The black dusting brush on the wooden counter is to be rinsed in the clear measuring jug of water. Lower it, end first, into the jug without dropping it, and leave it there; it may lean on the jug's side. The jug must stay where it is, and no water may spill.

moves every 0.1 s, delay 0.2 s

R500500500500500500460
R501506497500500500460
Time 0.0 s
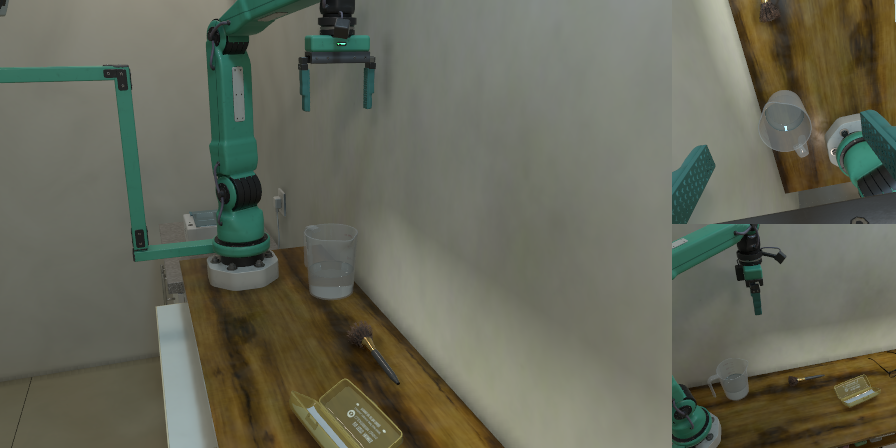C518 R501531527500600500405500467110

R503515492501501501460
R506530483501501501460
R510546474502501502471
R512559468503501503500
R513566464503501503500
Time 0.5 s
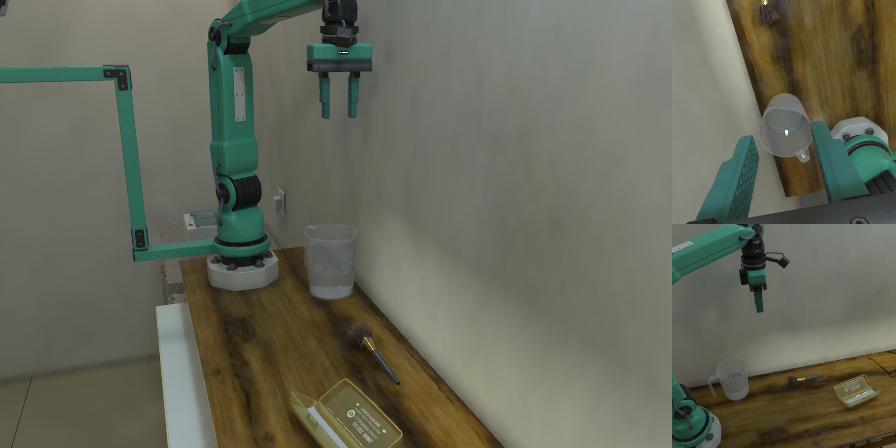C518 R503537524499600501405500468032

R514569463503501503500
R514569462503501502500
R514570462503501502500
R514570462503501502500
R514570462503500502500
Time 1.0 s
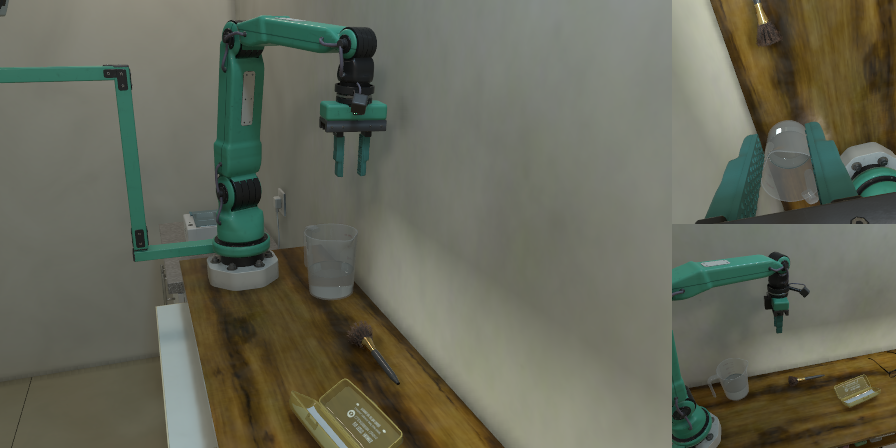C518 R508562511495600505405497469032

R515569462503500502500
R514569462503499502500
R515569463503499502500
R514570463504499502500
R515569463504499502500
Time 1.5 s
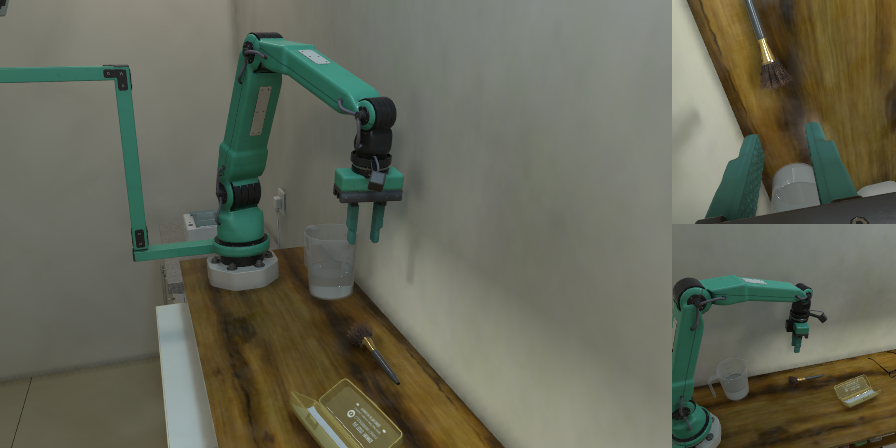C518 R514591494492599510405495469032

R516570463504499502500
R517569463503498502500
R517567465503498501500
R517562468503497501500
R515551474503497501500
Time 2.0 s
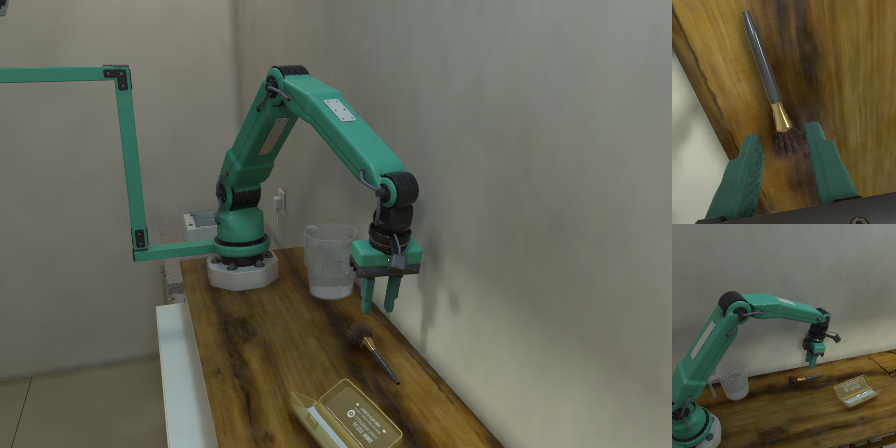C518 R520616481488598515406494467032

R513538481
R509524489501498500500
R505512494
R502505498
R501501499500500500500
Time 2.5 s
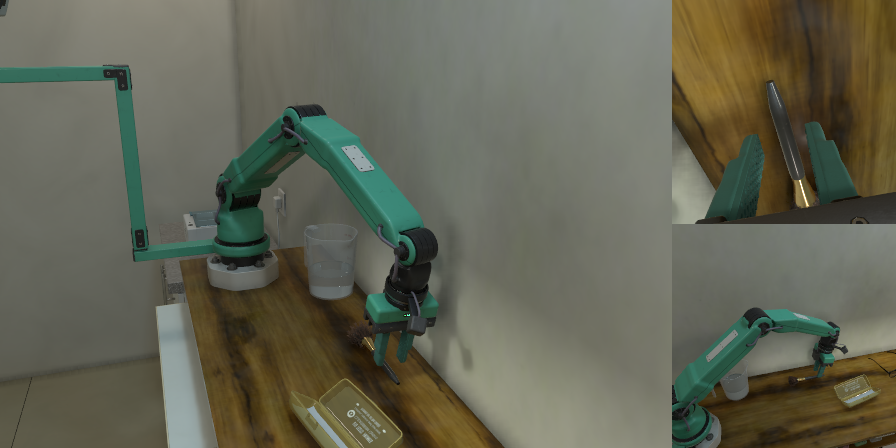C518 R525633473487597518407494464032

R500500500
R500500500
hold
R500504500
R499509499
R499513499
R499514499
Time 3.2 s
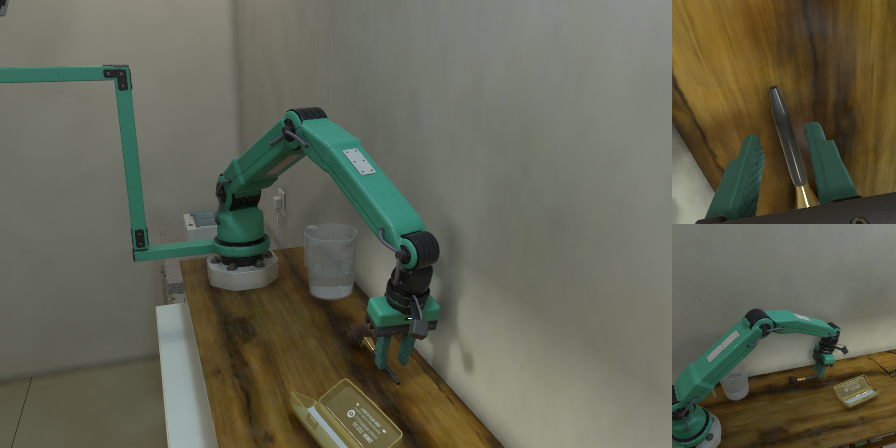C518 R525634472487597518407494464032

R499510499500501500500
hold
R500503500
hold
R500501500500500500467
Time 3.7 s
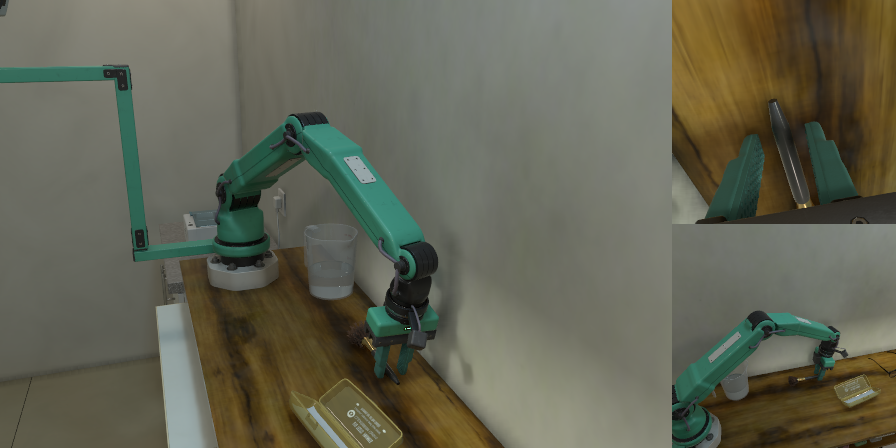C518 R525638472487597518407494464032

R500500500
hold
hold
hold
hold
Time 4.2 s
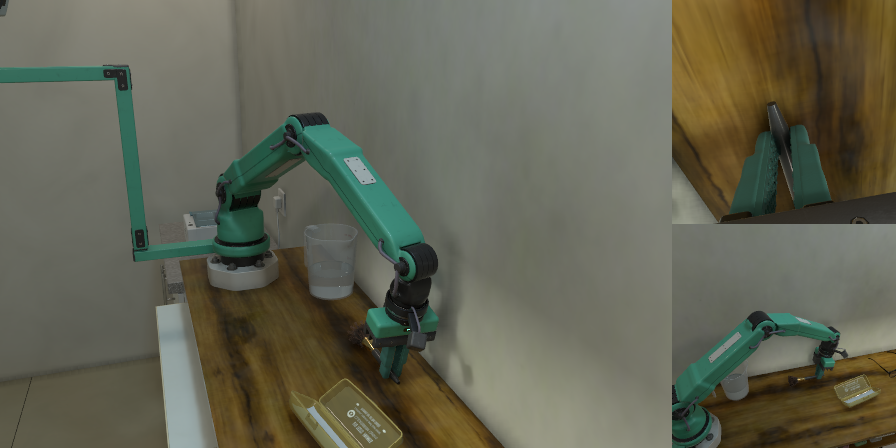C518 R525638472487597518407494465011

R498495503500498500500
R494490508500497499500
R486484518501494499500
R477482529501491498500
R469486539501489498500
R463492545502488498500
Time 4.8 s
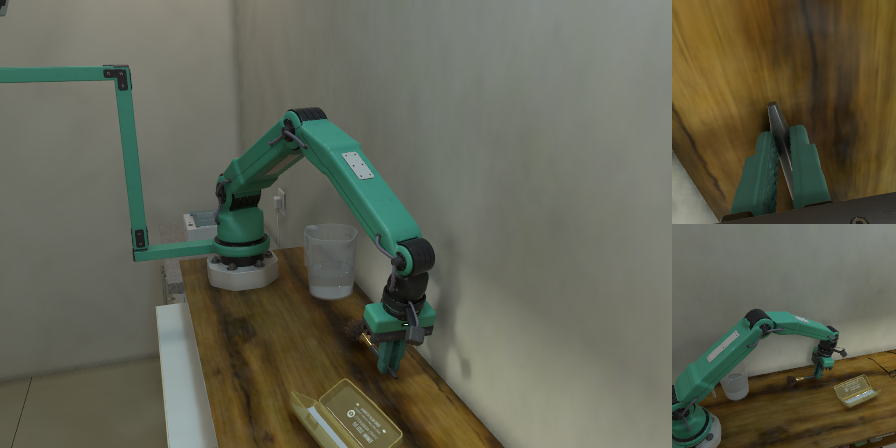C518 R523636474487598518408494462011

R462499547502488498500
R463503545502489498500
R469509538502490498500
R476513531501492499500
R484514521501494499500
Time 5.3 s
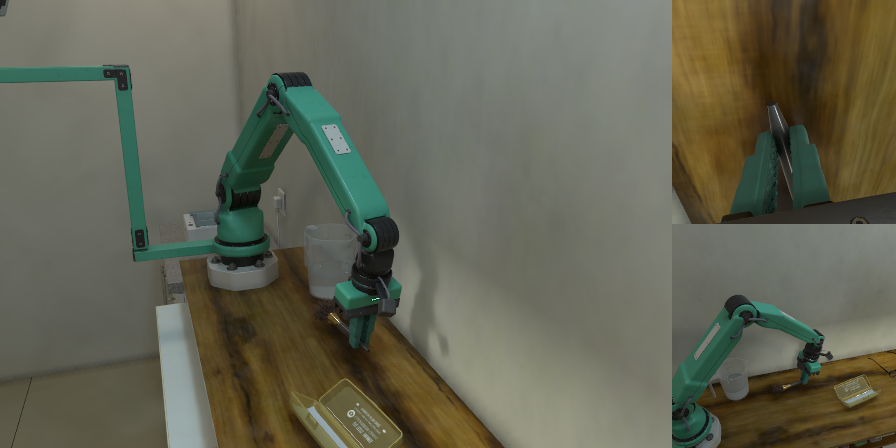C518 R509633492487598517415498447011

R490512513501496499500
R494507507
R497504503
hold
R500500500500500500500
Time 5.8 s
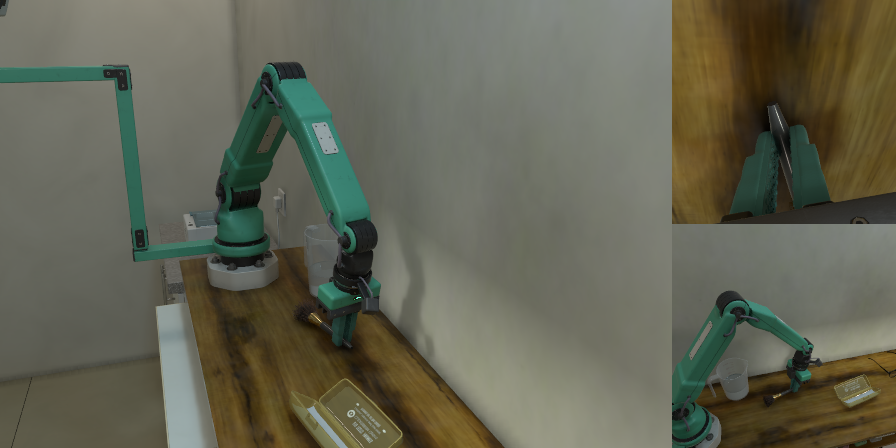C518 R503637498487598517419500441011

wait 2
R500500500500500500516
R501501500501500501521
R500500500503500502500
R500499500507500505500
R499497501513500509500
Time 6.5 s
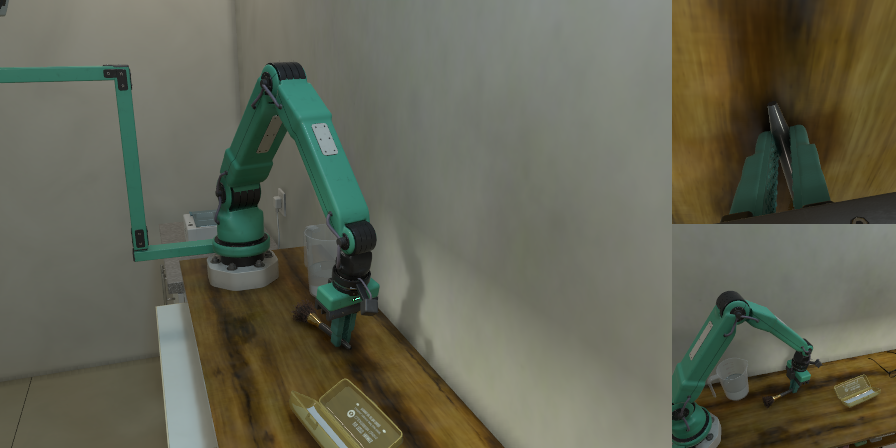C518 R503638499487597518419500441032

R499496501519501514500
R499495501523501517500
R499495501526501519500
R500495501527500519500
R500496500527500519500
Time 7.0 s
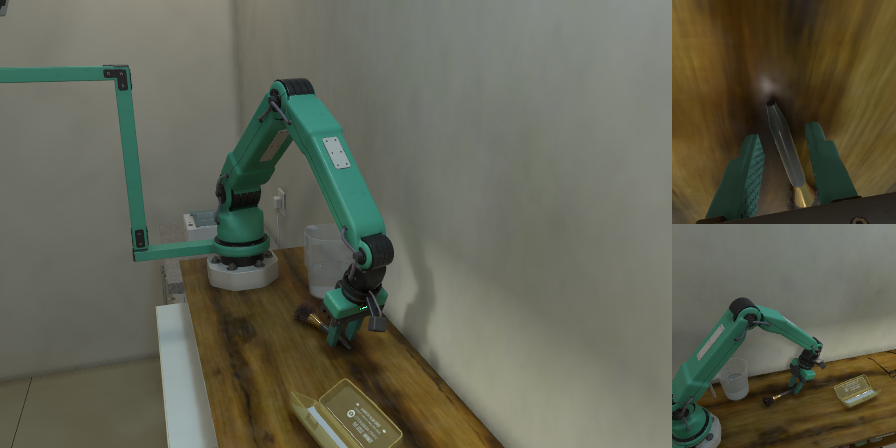C518 R503636499471587540419500442032

R501498500526500518500
R501499499525500517500
R501501500520500514500
R500501500515500510500
R500501500509500506500
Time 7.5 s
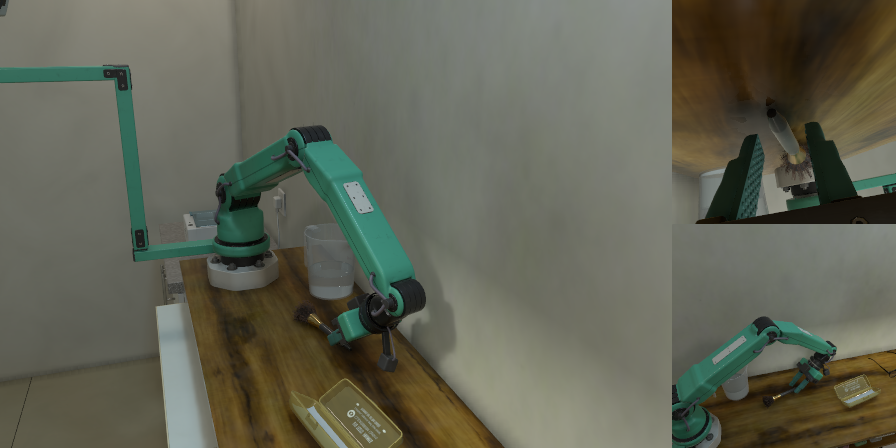C518 R503635499454562563419500441032

hold
hold
hold
hold
R501501500
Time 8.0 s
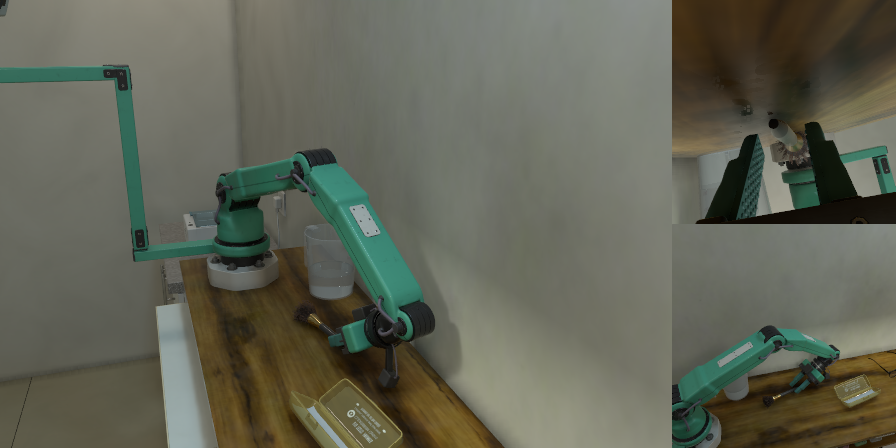C518 R503636499450552569419500441032

R502503500500499500500
R502504500
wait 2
R500501500
R500501500500500500468
hold
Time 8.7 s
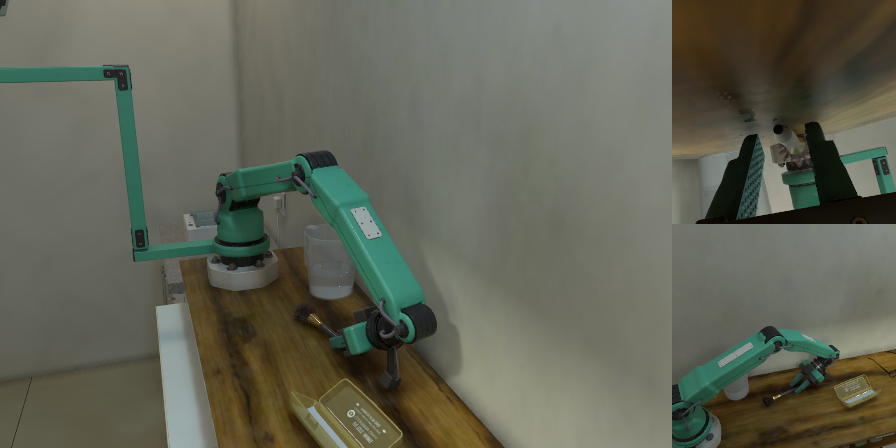C518 R504637499449552569419500441032

hold
hold
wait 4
R499494503
R498486506499499498500
R496472512498498496500
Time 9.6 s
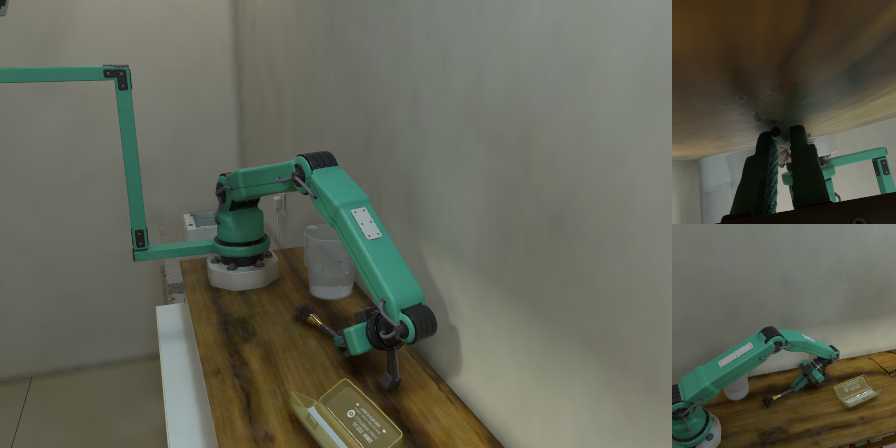C518 R504637499449552569419500441011

R495459518496496493500
R493449524494494490500
R492443528492493487500
R491441532490492485500
R491441534489491484500
